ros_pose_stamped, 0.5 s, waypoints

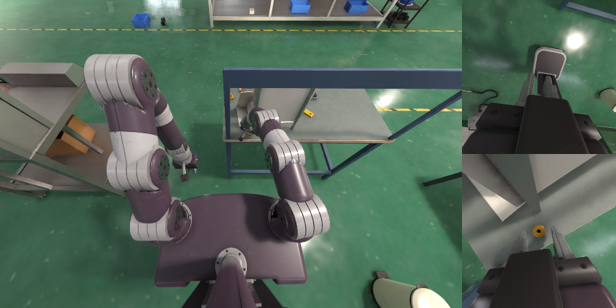R 644 -142 50, 40 -18 -90, -40 -92 1, 50. L 299 181 209, 0 -1 -100, -1 -100 0, 22. Base. Camera 9 -1 884, 48 -1 -88, -2 -100 0
right_pose: {position: {x: 0.6443, y: -0.1424, z: 0.0504}, orientation: {x: 0.954, y: -0.196, z: 0.223, w: 0.050}}
right_gripper: {position: 0.0497}
left_pose: {position: {x: 0.2985, y: 0.1812, z: 0.2085}, orientation: {x: 1.000, y: -0.004, z: 0.001, w: 0.003}}
left_gripper: {position: 0.0224}
base: {forward: 0.0000, left: 0.0000, turn_left: 0.000}

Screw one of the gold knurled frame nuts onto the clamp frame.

right_pose: {position: {x: 0.6522, y: -0.1446, z: 0.0524}, orientation: {x: 0.916, y: -0.256, z: 0.297, w: 0.085}}
left_pose: {position: {x: 0.2982, y: 0.1815, z: 0.2077}, orientation: {x: 1.000, y: -0.003, z: 0.000, w: 0.003}}
base: {forward: 0.0002, left: 0.0001, turn_left: 0.000}
